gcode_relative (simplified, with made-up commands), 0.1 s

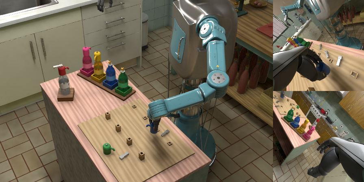R 462 -418 1164, 0 0 -100, 76 65 1, 67, tips 15 5 124, 21 88 125, 4 87 125. L 380 471 977, 0 1 -100, 1 100 1, 30, tips 15 -22 125, 24 -67 126, 7 -67 125. Base. Camera 701 1539 2098, -17 -75 -63, -98 22 0

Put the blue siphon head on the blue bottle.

T1 G91 G1 X0.0 Y0.0 Z0.0 A0.0 B0.0 C0.0 S67.3
T2 G91 G1 X4.5 Y-17.5 Z13.6 A-0.3 B0.1 C4.1 S15.7
T2 M100 (thumb) -0.1 -1.5 -0.8
